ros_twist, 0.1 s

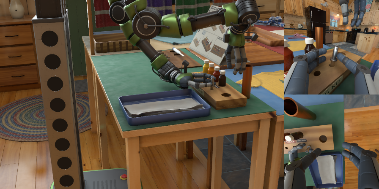R 570 -266 967, 0 0 -100, 11 -99 0, 53, tips 0 -35 145, 12 34 147, -12 34 146. L 521 -147 869, 83 -55 1, -55 -83 -4, 26, tips 0 22 145, 12 -21 146, -12 -21 147. Base. Camera 74 -1561 1389, 10 93 -36, 99 -12 -3

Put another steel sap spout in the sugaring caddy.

right_twist: {linear: {x: 0.000, y: 0.000, z: 0.000}, angular: {x: 0.00, y: 0.00, z: 0.00}}
right_gripper: {position: 0.053}
right_thumb: {thumb_x: 0.000, thumb_y: 0.000, thumb_z: 0.000}
right_index: {index_x: 0.000, index_y: 0.000, index_z: 0.000}
right_middle: {middle_x: 0.000, middle_y: 0.000, middle_z: 0.000}
left_twist: {linear: {x: 0.013, y: 0.009, z: -0.008}, angular: {x: 0.00, y: 0.00, z: 0.00}}
left_gripper: {position: 0.027}
left_thumb: {thumb_x: 0.000, thumb_y: 0.000, thumb_z: 0.000}
left_index: {index_x: 0.000, index_y: 0.000, index_z: 0.000}
left_middle: {middle_x: 0.000, middle_y: 0.000, middle_z: 0.000}
cmd_vel: {linear: {x: 0.000, y: 0.000}, angular: {z: 0.00}}
